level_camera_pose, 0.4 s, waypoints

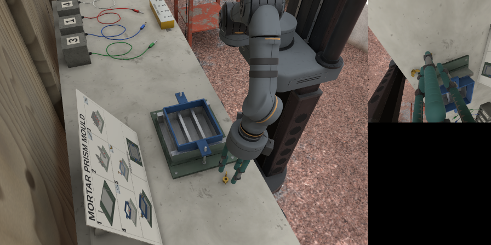R 155 829 501, -12 99 0, -72 -9 -69, 44. Base. Camera 894, 1 77 64, 100 -1 0
R539707375488599500428491431044 B500500500

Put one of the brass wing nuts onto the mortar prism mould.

R539707374500600500431500427044
